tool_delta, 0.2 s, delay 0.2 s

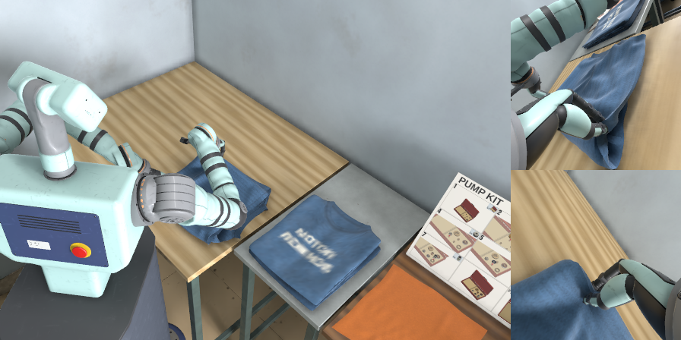R -85 1129 1222, 0 100 0, 52 0 85, 1, tips 13 29 106, 18 43 106, 5 44 106. L -255 1131 1042, 0 100 0, -96 0 -27, 0, tips 13 -30 105, 18 -42 106, 4 -42 106. Base. Camera 1174, 3 69 72, 100 -5 0

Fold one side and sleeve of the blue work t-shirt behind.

R499501516500500499499t502526489i498483492m499492496 L502501514500499501500t502476490i498516493m500508496 B500500500
